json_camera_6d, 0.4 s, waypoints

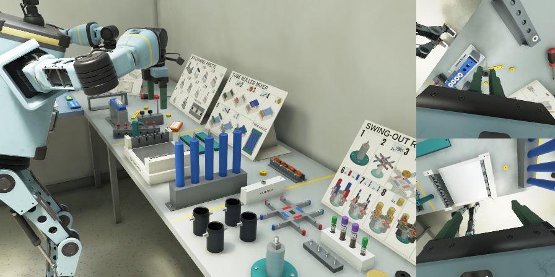R -174 -129 1410, 0 93 38, 45 34 -82, 110. L -474 -318 2078, 0 92 39, 52 -33 79, 16. Base. Camera 1508, 0 -93 -38
{"right": {"position": [-0.174, -0.129, 1.410], "rotation": [0.891, -0.171, 0.420, 0.453, 0.338, -0.825], "gripper": 0.110}, "left": {"position": [-0.474, -0.318, 2.078], "rotation": [-0.855, -0.200, 0.479, 0.519, -0.330, 0.789], "gripper": 0.016}, "base": [0.000, 0.000, 0.000]}

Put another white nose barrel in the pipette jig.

{"right": {"position": [-0.173, -0.129, 1.410], "rotation": [0.891, -0.171, 0.420, 0.453, 0.338, -0.825], "gripper": 0.110}, "left": {"position": [-0.457, -0.291, 2.000], "rotation": [-0.495, -0.329, 0.804, 0.869, -0.185, 0.459], "gripper": 0.000}, "base": [0.000, 0.000, 0.000]}
